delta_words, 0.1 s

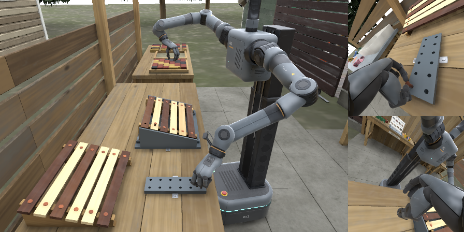R -15 411 1681, 0 100 -1, 87 -1 -49, 43, tips 17 17 124, 26 77 125, 6 76 125, -15 77 121. L 104 674 687, 0 100 1, 70 0 71, 1, tips 17 -32 108, 25 -56 109, 6 -44 68, -13 -42 60. Base. Camera 702, 0 47 88, 100 1 0

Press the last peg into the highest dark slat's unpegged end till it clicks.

R right 0t500500500i500500500r500500500 L left 1 up 14 away 1 tipaway 0 close 1t501498499i500502499m500500500r500500499 B500500500
